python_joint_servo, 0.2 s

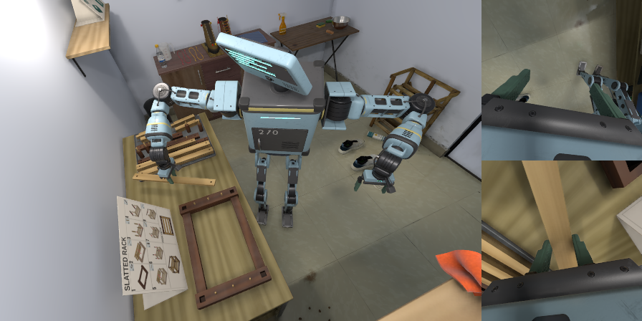R joints 69 103 -82 112 86 -62 -80, 267 -566 103, 0 -1 -100, 100 1 0, 38. L joints 115 101 -116 134 -103 79 -145, 261 435 135, 0 0 -100, 0 -100 0, 110. Torso joints 485. Base. Camera 890 7 1084, -61 -17 -77, -15 98 -9
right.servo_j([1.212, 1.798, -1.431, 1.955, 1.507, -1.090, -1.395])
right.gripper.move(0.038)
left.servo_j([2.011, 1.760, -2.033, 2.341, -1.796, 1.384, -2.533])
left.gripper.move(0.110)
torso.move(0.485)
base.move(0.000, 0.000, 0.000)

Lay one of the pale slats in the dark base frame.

right.servo_j([1.235, 1.644, -1.337, 1.907, 1.478, -1.210, -1.113])
right.gripper.move(0.028)
left.servo_j([2.011, 1.761, -2.033, 2.341, -1.796, 1.383, -2.535])
